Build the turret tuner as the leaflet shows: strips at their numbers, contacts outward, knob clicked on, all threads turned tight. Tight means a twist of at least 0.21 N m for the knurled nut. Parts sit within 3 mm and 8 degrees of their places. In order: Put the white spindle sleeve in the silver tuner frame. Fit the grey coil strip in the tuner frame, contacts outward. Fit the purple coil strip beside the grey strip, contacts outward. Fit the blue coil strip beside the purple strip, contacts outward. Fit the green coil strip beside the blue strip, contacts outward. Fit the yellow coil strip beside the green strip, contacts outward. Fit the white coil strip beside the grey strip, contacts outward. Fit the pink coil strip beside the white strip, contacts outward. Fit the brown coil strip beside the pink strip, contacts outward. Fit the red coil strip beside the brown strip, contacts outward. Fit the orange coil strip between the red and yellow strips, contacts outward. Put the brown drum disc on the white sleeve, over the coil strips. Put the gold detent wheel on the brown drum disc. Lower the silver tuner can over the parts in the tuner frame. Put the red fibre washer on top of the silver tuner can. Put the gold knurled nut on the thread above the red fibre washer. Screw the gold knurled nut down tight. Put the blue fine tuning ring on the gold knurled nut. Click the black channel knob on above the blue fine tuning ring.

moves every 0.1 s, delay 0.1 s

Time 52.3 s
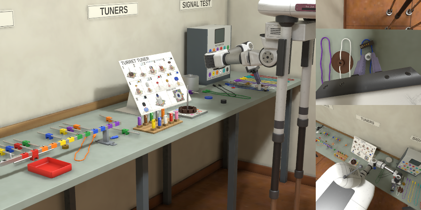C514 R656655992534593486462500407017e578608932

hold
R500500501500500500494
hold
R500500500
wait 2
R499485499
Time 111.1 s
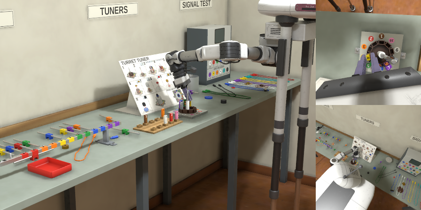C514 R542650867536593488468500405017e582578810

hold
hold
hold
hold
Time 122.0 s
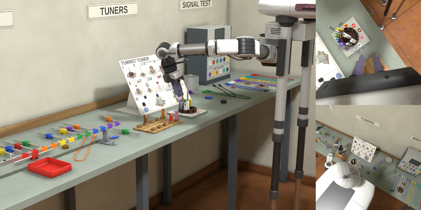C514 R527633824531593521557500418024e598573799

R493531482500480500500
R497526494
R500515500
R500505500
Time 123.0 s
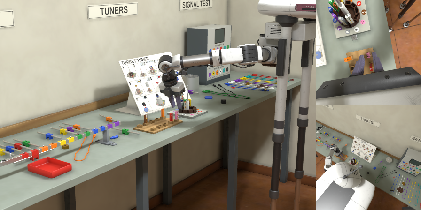C514 R524646816522593530580500441024e600580796

R500515503
R500518503
R500514501500501500500
R501508500
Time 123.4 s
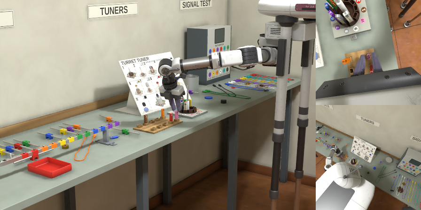C514 R524651817522593530580500441020e600583796

hold
hold
R499500500500500500487
hold
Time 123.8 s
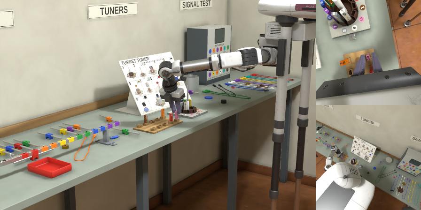C514 R524653817523593530580500440020e600584796

R500499500
hold
hold
hold
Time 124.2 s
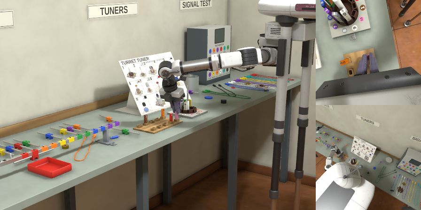C514 R524652817523593530580500440008e599584796

hold
R500500500500500500497
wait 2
R500486501e502489501
R502472504500501500500
R508463513500507500500
R514465526500515500500
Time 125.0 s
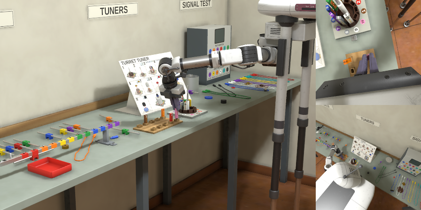C514 R524647818523593530580500439008e600580796

R521472539500523500500
R526480548500527500500
R529488551500529500500e498486505
R528495549500528500500e494490506
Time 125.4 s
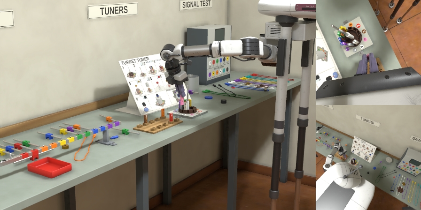C514 R532635832530593522558500419008e602572797

R521512537500521499500e492502504
R512528523501513499500e491512502
R505532511501506499500
R502525503
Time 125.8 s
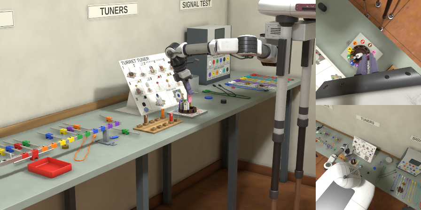C514 R541639848536593511530500405008e599572799

R500514500
hold
hold
hold
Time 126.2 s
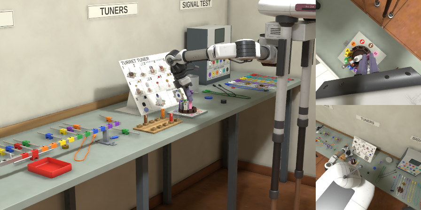C514 R542646849536593511529500404008e598575799

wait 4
R500502501
R501503501
R501504501
R500505500
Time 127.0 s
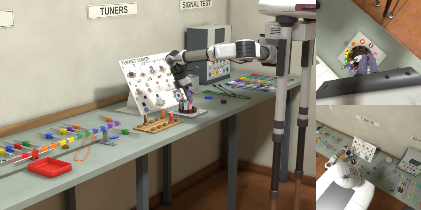C514 R542646849536593511529500404008e598576799

R500506500
R500505500
R500505500
R500505500
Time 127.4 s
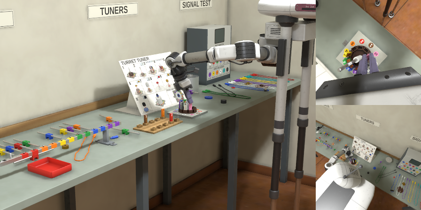C514 R542648849536593511529500404008e597577798

R500505500
R500504500
hold
hold
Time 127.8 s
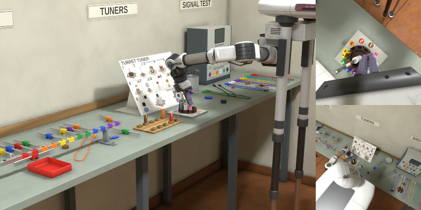C514 R542650849536593511529500404008e597578798

R500500500500500500509
hold
hold
hold
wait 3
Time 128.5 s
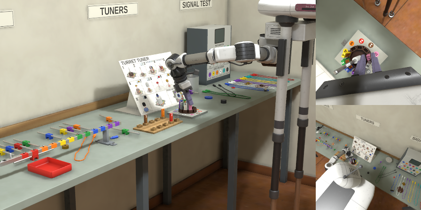C514 R542650849536593511529500404017e597578798

hold
hold
R499485499500498500500
R496470497500493500500
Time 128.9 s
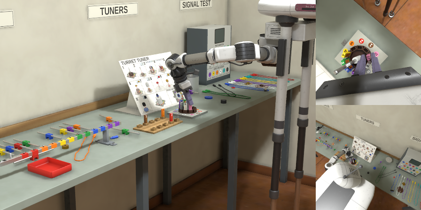C514 R542650849536593511529500404017e597578798

R489466490500479500500
R482472484500464500500
R478482480500455500500
R477490479500453500503e518491493
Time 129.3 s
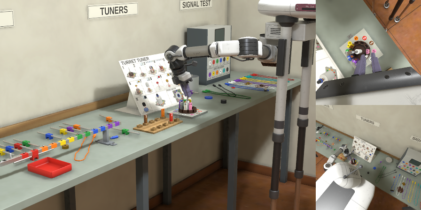C514 R538638845531593521555500417017e601572797

R477496479500453500500e516492494
R476497479500452500500e517492494
R476498479500452500500e517491495
R476498479500452500504e516488497
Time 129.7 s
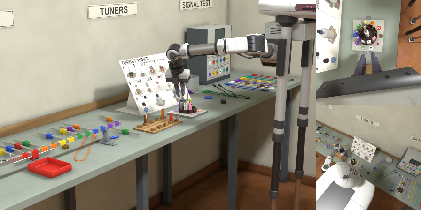C514 R528635837511593536596500471017e608569794

R476498478500452500500e514486499
R476499478500452500500e513492498
R477498479500452500500e510498497
R477498480500452500500e507499498
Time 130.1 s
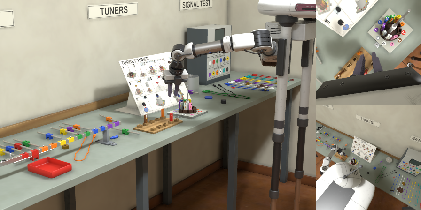C514 R517634828486593534592499540021e614565793

R476497479500452501500e503497500
R476498479500452500503e497498502
R476498479500452500500e490500504
R476498479500452500500e484498507
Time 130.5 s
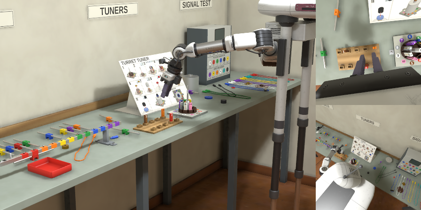C514 R507633819467593517544500590021e614564793

R477498479500452500500e479502508
R477498479500452500500e473499513
R476501479500451500500e466495520
R476505480499452500500e462496524
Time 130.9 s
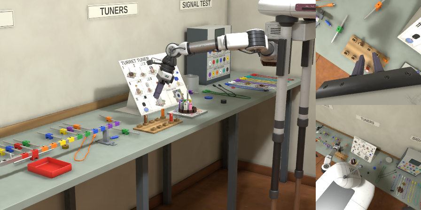C514 R497633810464593492477499597024e606564797

R479516482499457500500
R483527484500464500500
R490531490500478500500
R497526497
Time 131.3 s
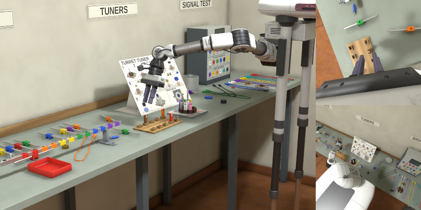C514 R488639802476593472425500566024e590567807

R501515500
R500505500500500500500
hold
R500500500
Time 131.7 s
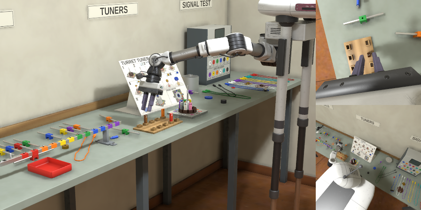C514 R487646802478593470420500560024e588570808

hold
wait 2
R499507499500500500496
R498514497
R499516497
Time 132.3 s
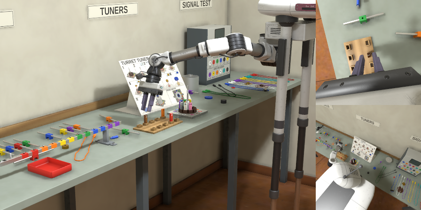C514 R487647801478593470420500560024e587571808

R500513499
R500507500
hold
hold
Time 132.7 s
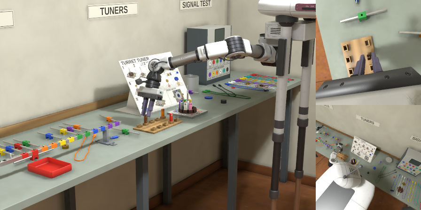C514 R487652801478593470420500560020e586574807

R500500500500500500487
hold
hold
hold
hold
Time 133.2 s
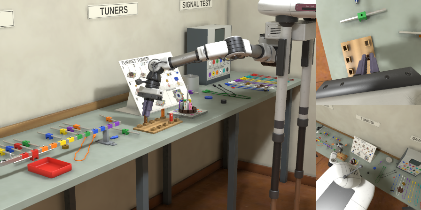C514 R487652801478593470420500560008e586574808

hold
R500500500500500500497
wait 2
R501485501
R503471503
R514464512
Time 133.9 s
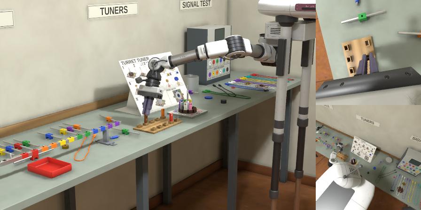C514 R487648801478593470420500560008e587573807

R526468523e523477491
R538477533e528490483
R545485539e530497481
R548489542e528501482
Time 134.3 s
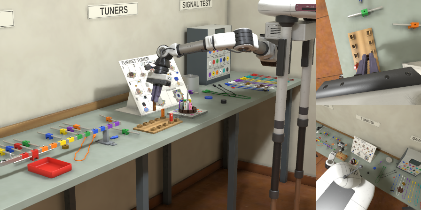C514 R499637811477593470420500560008e595565804

R548489543e524505484
R548490542e520505487
R548490542500500499500e517497493
R548490543e512502494
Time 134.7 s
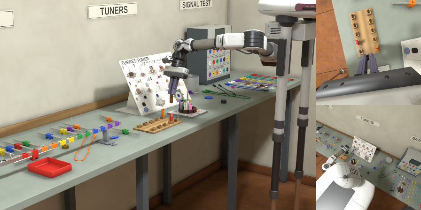C514 R520632829477593470420499560008e606565797

R548492543e508506494
R546500541e503503497
R543511537e499501500
R530526527
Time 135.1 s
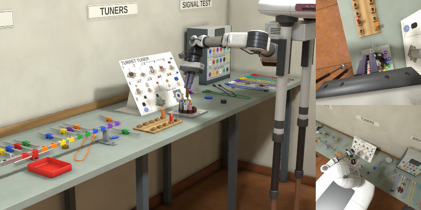C514 R539630846477592470420500560008e610565795

R517537515
R507536506
R502527503
R500514501
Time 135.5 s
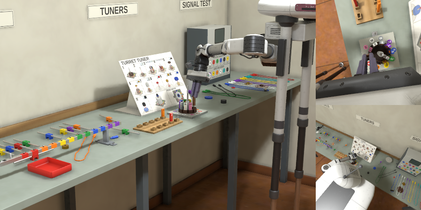C514 R546643852477593470420500560008e607570795

hold
hold
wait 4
R500501500
hold
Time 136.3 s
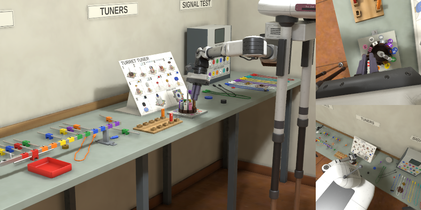C514 R546645852478593470420500560008e606572795

R500503501
R500504501
R500505500
R500505500
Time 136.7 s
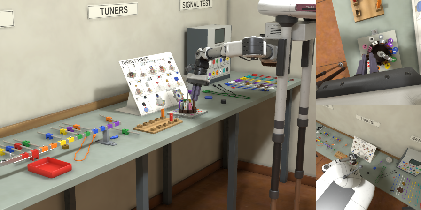C514 R546647852478593470420500560008e605572795

R500505500
R500505500
R500505500
R500505500
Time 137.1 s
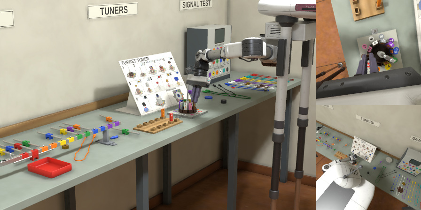C514 R546649852478593470420500560008e605573795

R500504500
hold
R500501500
hold
hold
R500501500500500500509
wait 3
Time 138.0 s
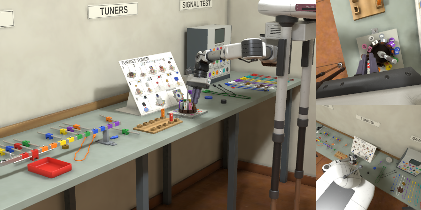C514 R546650852477593470420500560008e605574795

hold
hold
hold
hold
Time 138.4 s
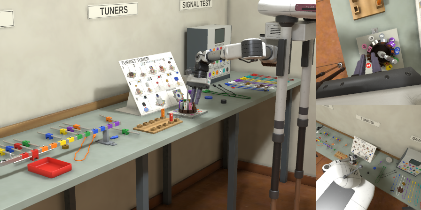C514 R546650852478593470420500560017e605574795

R500485499500501500500
R498470498500505500500
R495461491500518500500
R492461486500528500500
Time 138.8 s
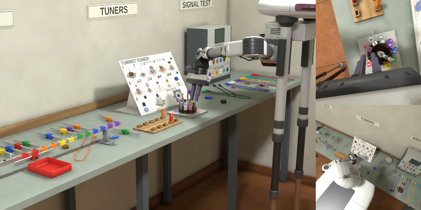C514 R546644852477593471422500562017e607571794

R494474489500521500500e526510487
R497491496e506531489
Re494540493
R499501500e493537496
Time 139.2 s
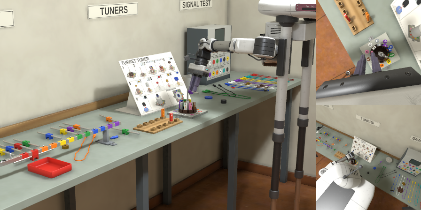C514 R543633848470593478441500581017e617574790

Re494537497
Re493539499
Re493537501
R497498495500510500500e507515497
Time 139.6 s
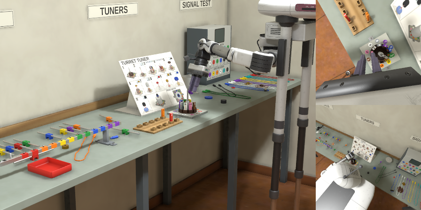C514 R543633848470593478441500581017e614590788

R491492486500528500500e527500491
R491489484500531500500e526510493
R495494491500517501500e511525498
Re497527503
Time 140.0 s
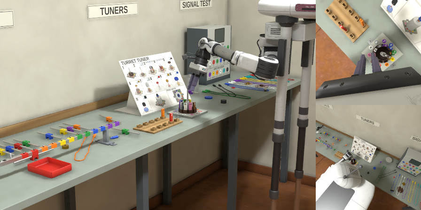C514 R540631843465593488467500594017e621596786

R499501500499502500503e494526504
R496498492499515500500e501532505
R490497484500532500500e508545507
R486499478500542500500e507548510
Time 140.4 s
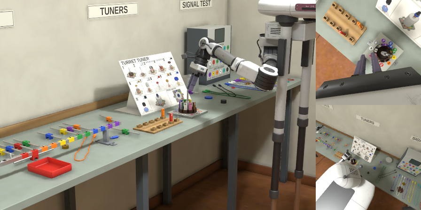C514 R539630842463593492479500598017e620608787

R486500477500544500504e504534509
R486501478500545500500e501513504
R486501478500545501505e501495498
R486501478500545501500e494485497
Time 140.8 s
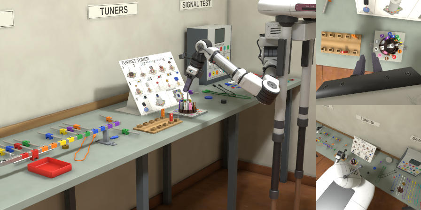C514 R533630833466593515540499592021e623622790

R486501478499545501500e490474495
R486501479499545501500e482469497
R486500478500545501500e477464499
R485501478500545500500e474457502
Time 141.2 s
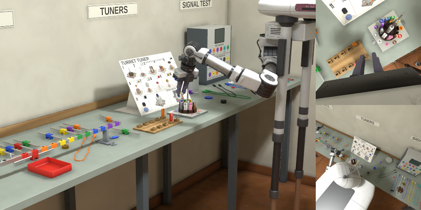C514 R527631824482593533588500548022e619613789

R485502478500545501503e470454506
R486504479500545501500e465456511
R486508478499545501500
R487518480499540501500
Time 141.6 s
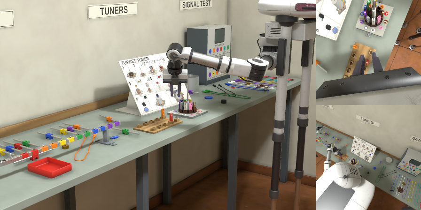C514 R521632814506592538599500485022e606595792

R489529484500533501500
R493532489500521500500
R497527495
R500517499
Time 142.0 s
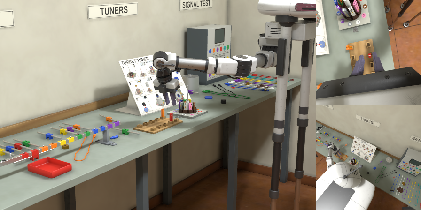C514 R517641808523592531581500441025e593595800

R501507500499500501500
Re502479498
hold
Re500478500
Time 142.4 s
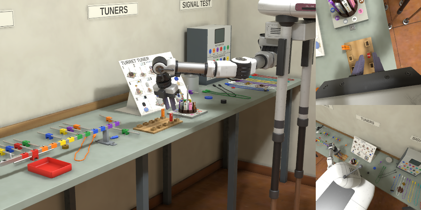C514 R517646807523593530580500440025e593597800

Re500478500
hold
R500498499
hold
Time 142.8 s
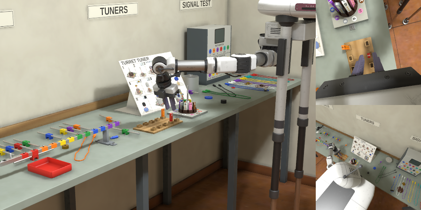C514 R517646807523593530580500440025e593591799

hold
R501508501500499500495
R501515502
R500518502
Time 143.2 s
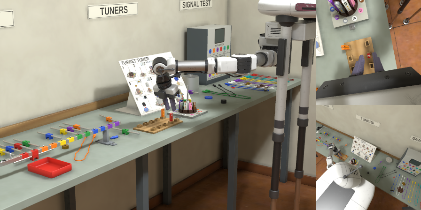C514 R517648808522593530581500441025e593592799

R500514501
R500509501
R500503500
hold
